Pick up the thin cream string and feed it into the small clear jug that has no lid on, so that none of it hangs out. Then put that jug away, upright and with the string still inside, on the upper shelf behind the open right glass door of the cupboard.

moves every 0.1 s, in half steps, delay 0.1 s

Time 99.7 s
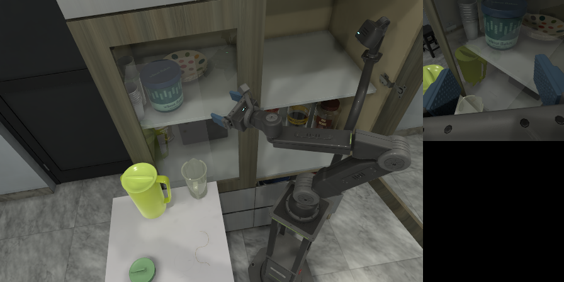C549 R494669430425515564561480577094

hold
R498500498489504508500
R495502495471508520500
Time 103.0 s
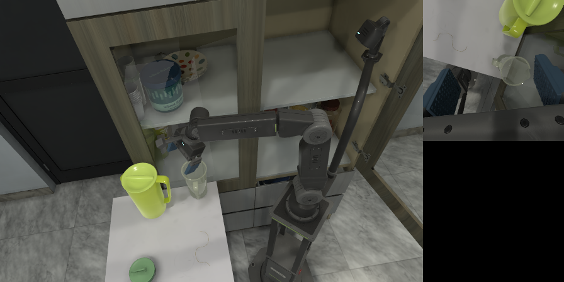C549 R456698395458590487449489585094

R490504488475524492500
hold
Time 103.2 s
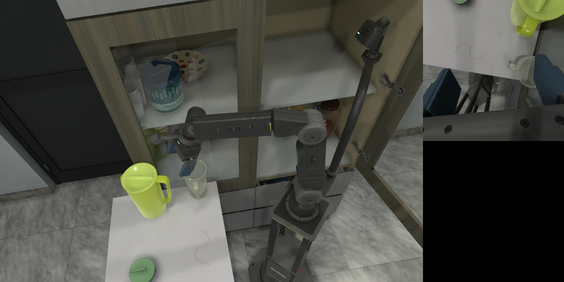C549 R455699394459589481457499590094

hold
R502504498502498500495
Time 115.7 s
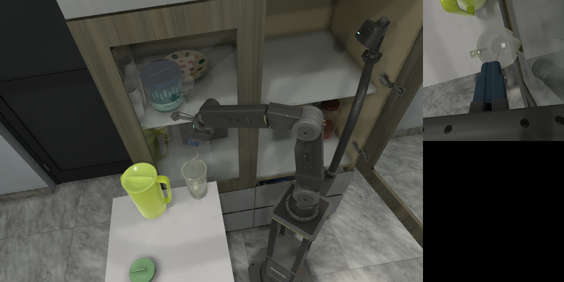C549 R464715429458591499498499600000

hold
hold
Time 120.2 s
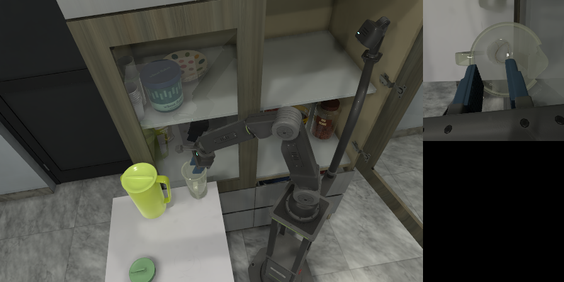C549 R463748424457590494467491594031

R511504492508468501500
R510502489508470501500
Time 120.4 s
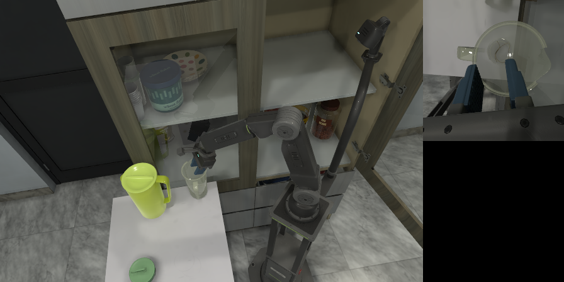C549 R464749423458590491456488589031

R510502489506470501500
R510504489506470501500
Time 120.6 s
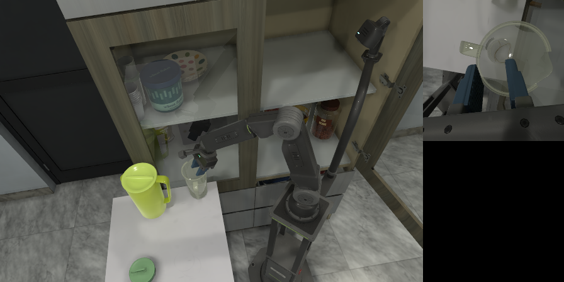C549 R465749422458590489447486583031

R511504492506470501500
R511506492506470501500
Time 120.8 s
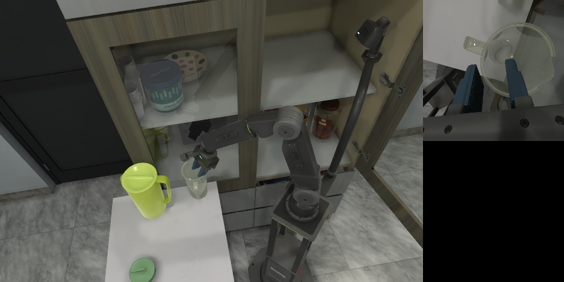C549 R466750421459590487438483577031

R509514493506474501500
R505524495504480501500
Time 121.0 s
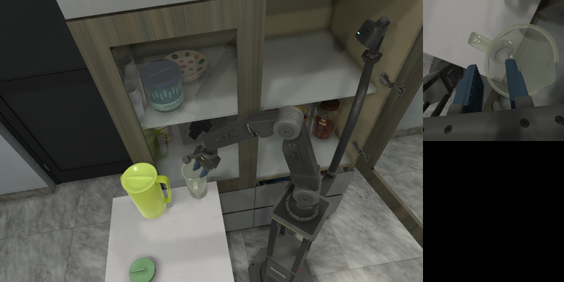C549 R467751420460591485431481569031

R502536498502488500500
R500544502
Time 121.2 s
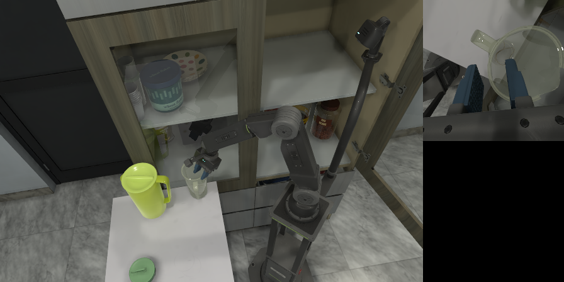C549 R467754420461591483427481566031

R498544502
R496536501500500500477
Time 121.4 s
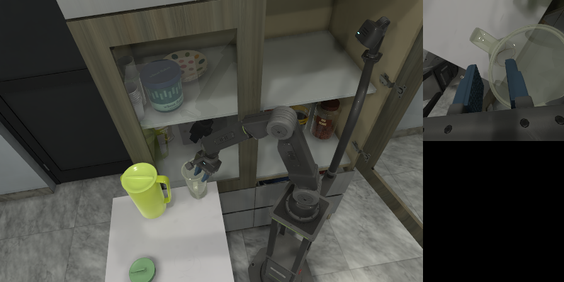C549 R467759420461591483427481565031

R498522502
R498510502
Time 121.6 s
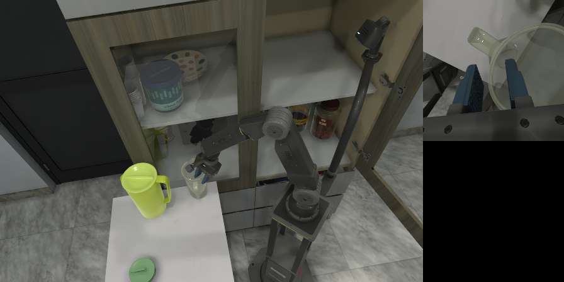C549 R467762420461591483427481565029

hold
R500500500
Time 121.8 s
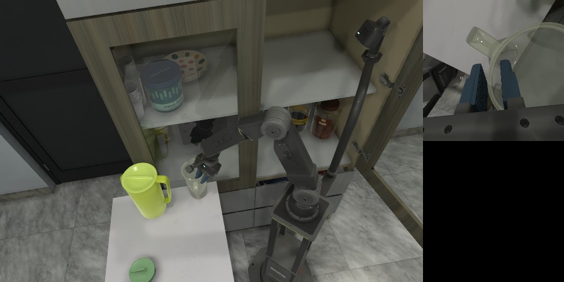C549 R466762420461591483427481565013

hold
hold
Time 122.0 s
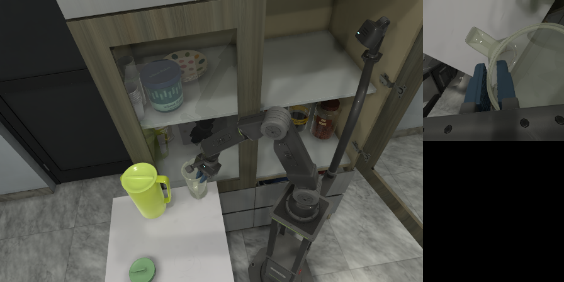C549 R466762420461591483427480565012

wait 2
R503480490500498500500
R505456481500494500500
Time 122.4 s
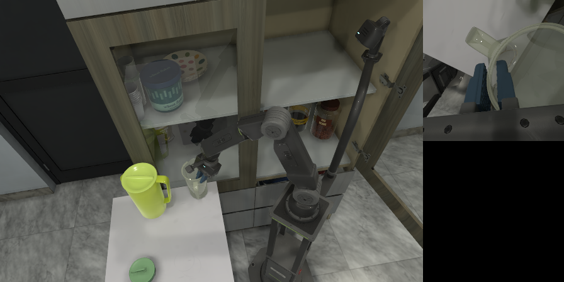C549 R467762420461591483427481565012

R508430473500494500500
R513414470500494500492
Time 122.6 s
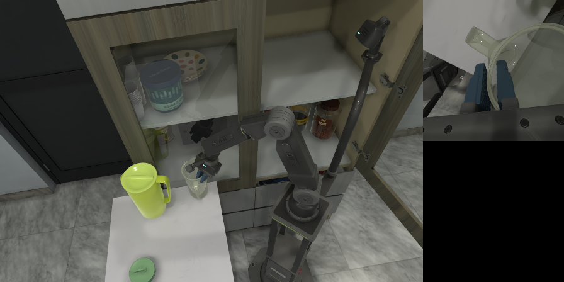C549 R467756418462591482425481563012

R520404475500500500500
R527402482500506500500
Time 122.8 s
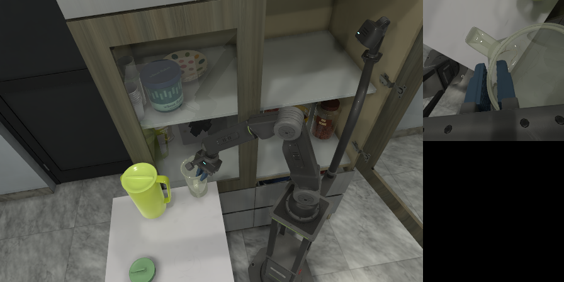C549 R469746415462591482424481562012

R535402493500512500500
R540402500500514500500
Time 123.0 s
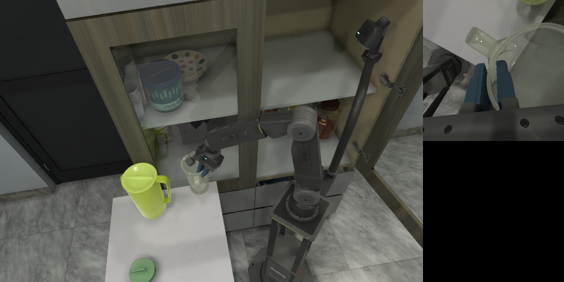C549 R472736413461591483426481565012

R542404504500516500500
R540404506500518500500
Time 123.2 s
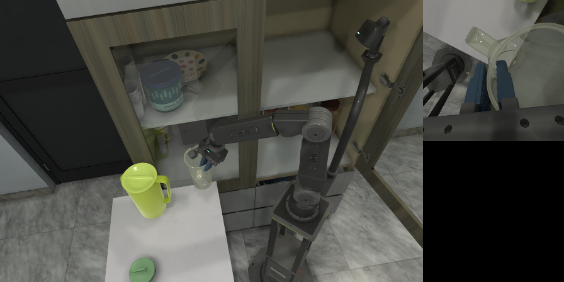C549 R476726413461591485430481569012

R540402506500518500500
R542402504500518500500
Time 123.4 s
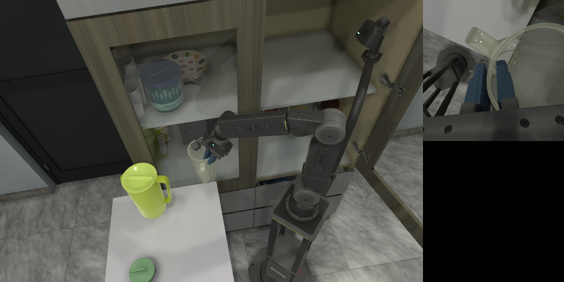C549 R481716414460591488435481573012

R542402504500518500500
R542402504500516500500
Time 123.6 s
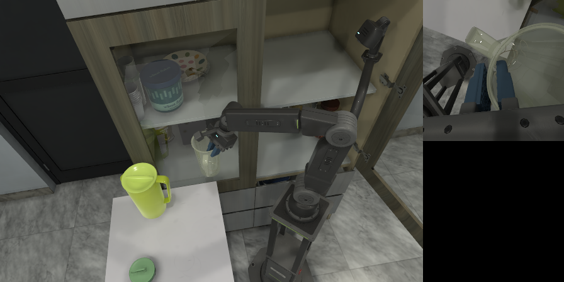C549 R485705414459591491440481577012

R542402504500516500500
R540404504500518502500
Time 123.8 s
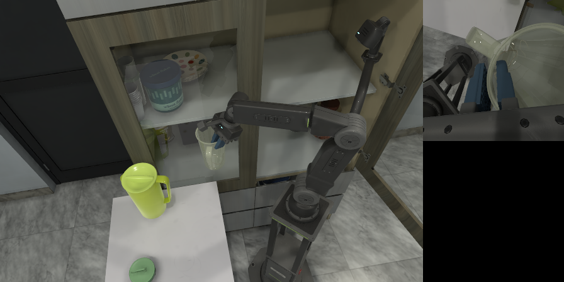C549 R490695414459591493444481581012

R538408506500518502500
R536416505500514500500
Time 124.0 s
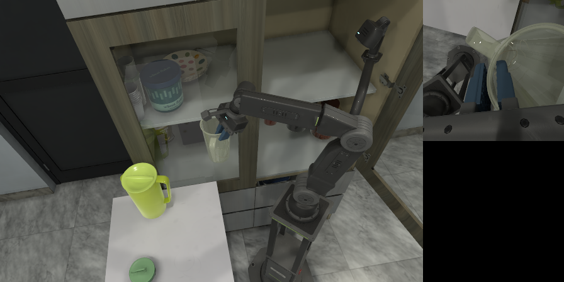C549 R494685415458591496450481584012

R528434502500510500500
R520456501500508500500
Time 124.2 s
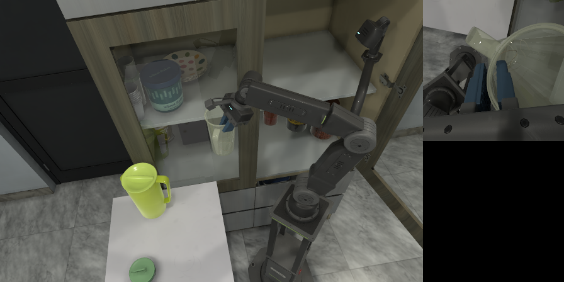C549 R498676415458591498454481587012

R510478501
hold
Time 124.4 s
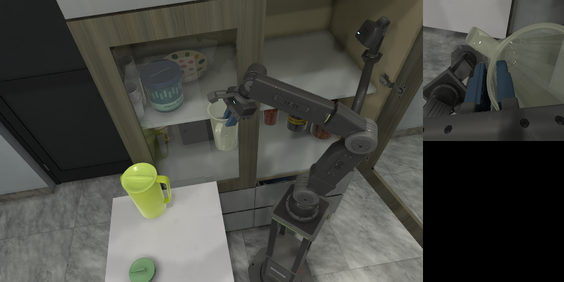C549 R500672415458591499456481588012

hold
hold
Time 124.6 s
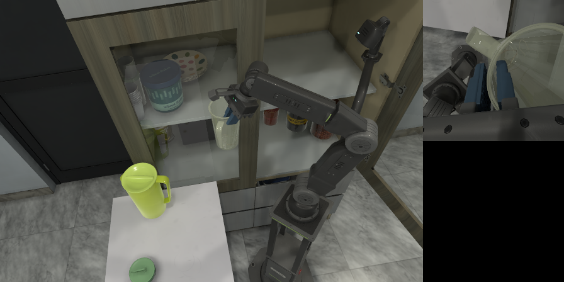C549 R500672415458591499456481588012

hold
R516498504502508500500
R533496509502518500500
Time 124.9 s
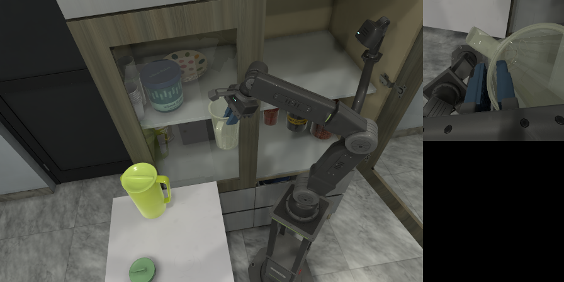C549 R501672416458591500458481589012

R552496516500528500500
R564496518500536500500
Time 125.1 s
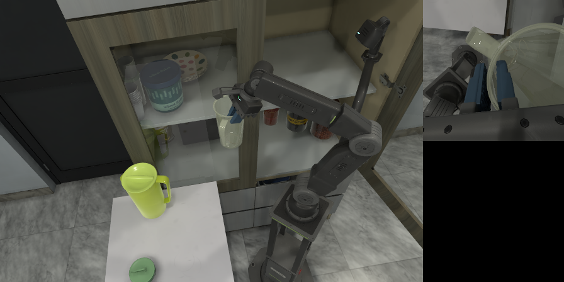C549 R506672417458591504467481592012

R572494519500538500500
R576496521500540500500
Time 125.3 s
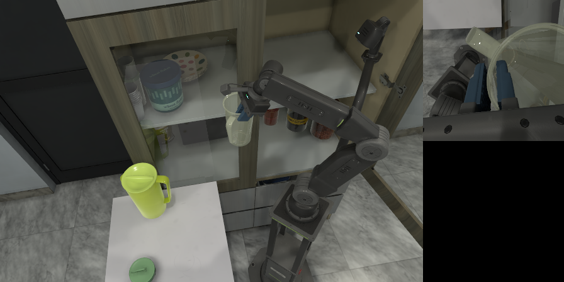C549 R513671419458590510480481596012

R576496521500540500500
R576496521500540500500
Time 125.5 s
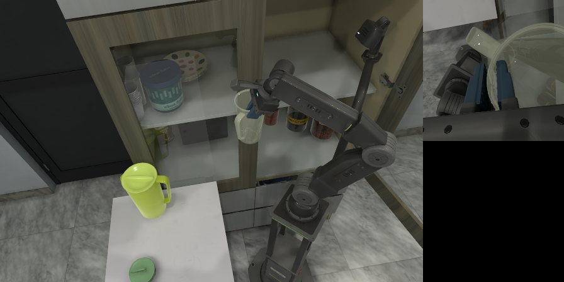C549 R521671421460590515495481598012

R576496521500540498500
R574494521500540498500
